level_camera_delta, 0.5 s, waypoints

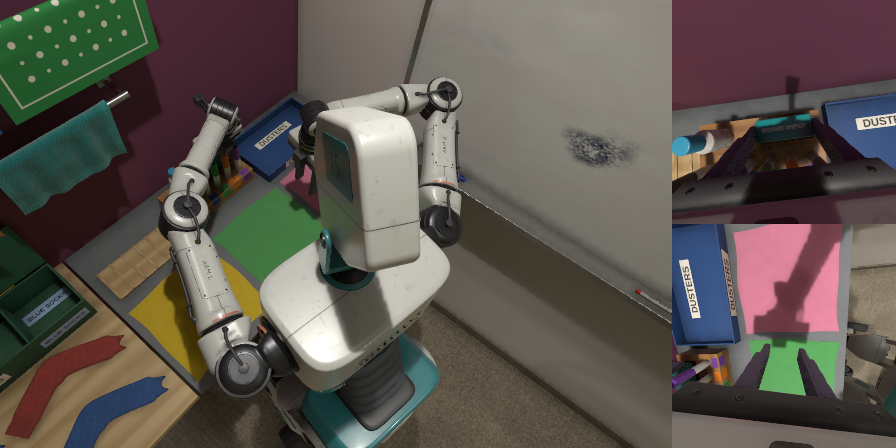R -4 927 705, -6 99 8, 63 10 -77, 51. L -277 970 800, -28 93 22, 62 0 79, 99. Base. Camera 1799, 7 85 53, 100 -8 0

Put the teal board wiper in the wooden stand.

R501500501 L500500501501500500490 B500500500
